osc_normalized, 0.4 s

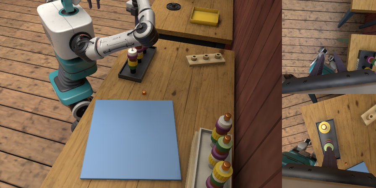R 372 -186 211, 0 0 -100, 32 -95 0, 0. L 284 193 239, 1 0 -100, 79 -62 1, 40. Base. Camera -196 -1095 870, 37 57 -73, 84 -54 0

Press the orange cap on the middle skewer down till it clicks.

[-0.003, 0.001, 0.008, 0.000, 0.000, 0.000, 0.40, 0.000, 0.000, 0.000, 0.000, 0.000, 0.000, 0.37, 0.000, 0.000, 0.000]
